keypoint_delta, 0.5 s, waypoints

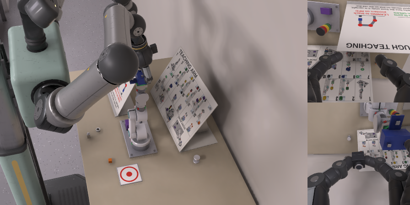R 3 948 1076, 19 98 6, -32 0 95, 13, tips 0 -16 143, 23 77 145, 0 14 145, -23 87 141. L -77 1109 1404, 1 100 1, -27 0 96, 52, tips 0 36 145, 23 -99 132, 0 -34 146, -23 -103 129. Base. Camera 1432, 2 71 71, 100 -3 0

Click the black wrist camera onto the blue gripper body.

R449522569494500509504500486t500533480i500500500m500454464r500503499 L500500501501500496498500504t500500500i500496496m500500500r500499500 B500500500
